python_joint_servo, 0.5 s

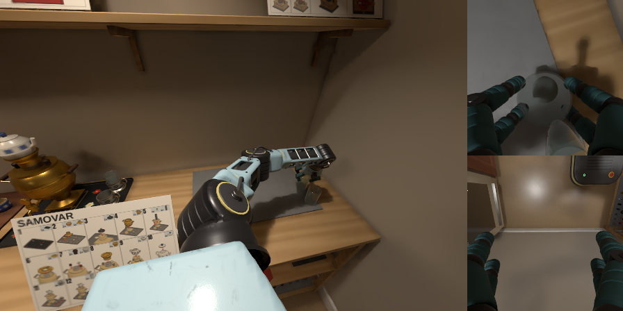R joints 25 128 -16 102 -54 95 90, 331 -478 1208, 0 0 -100, 0 100 0, 112, tips 19 -66 131, 19 66 131, -19 66 131, -19 -66 131. L joints 53 56 -52 58 -132 75 -20, 549 582 899, 14 38 -91, 94 -34 0, 42, tips 19 28 130, 19 -30 131, -19 -28 131, -19 28 131. Torso joints 740. Base. Head 78 36. Camera 71 86 1456, 17 79 -59, 98 -21 0
right.servo_j([0.435, 2.231, -0.277, 1.787, -0.939, 1.656, 1.578])
right.gripper.move(0.112)
right.move_thumb(0.019, -0.066, 0.131)
right.move_index(0.019, 0.066, 0.131)
right.move_middle(-0.019, 0.066, 0.131)
right.move_ring(-0.019, -0.066, 0.131)
left.servo_j([0.925, 0.985, -0.914, 1.019, -2.305, 1.309, -0.342])
left.gripper.move(0.042)
left.move_thumb(0.019, 0.028, 0.130)
left.move_index(0.019, -0.030, 0.131)
left.move_middle(-0.019, -0.028, 0.131)
left.move_ring(-0.019, 0.028, 0.131)
torso.move(0.740)
base.move(0.000, 0.000, 0.000)
head.move(1.362, 0.625)

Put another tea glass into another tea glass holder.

left.servo_j([0.952, 1.010, -0.905, 1.059, -2.296, 1.359, -0.347])
left.gripper.move(0.028)
left.move_thumb(0.019, 0.014, 0.127)
left.move_index(0.019, -0.007, 0.124)
left.move_middle(-0.019, -0.007, 0.124)
left.move_ring(-0.019, 0.007, 0.125)
